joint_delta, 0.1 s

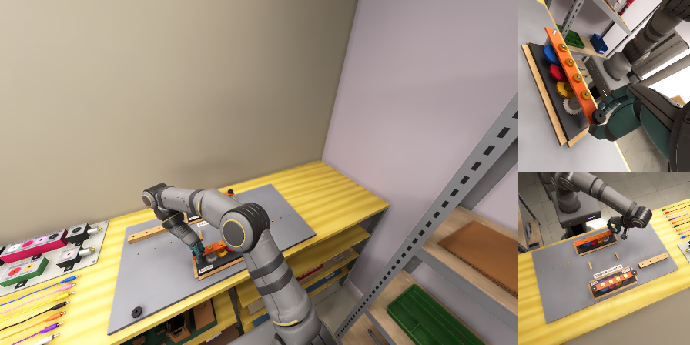R joints -6 45 37 66 -15 115 -165, 409 170 96, -4 -1 -100, -90 -43 4, 30, tips 13 18 104, 19 60 105, 5 60 106. Torso joints 508. Base. Camera 21 122 625, 76 -35 -55, -42 -91 0

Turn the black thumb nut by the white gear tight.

R500500500500500500501494t500504500i501495500m500494499 B500500500
